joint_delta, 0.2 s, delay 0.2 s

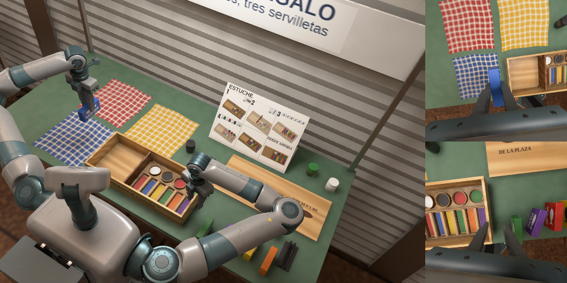R joints 89 39 -84 133 93 -94 109, 438 -142 123, 0 1 -100, -26 -97 -1, 44. L joints 122 68 -104 106 105 -101 38, 520 450 266, 0 0 -100, 0 -100 0, 27. Torso joints 693. Base. Camera -221 -472 1390, 59 26 -77, 49 -87 8

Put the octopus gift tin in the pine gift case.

R491663514543505496422500 L500500500500500499500493 B500500500
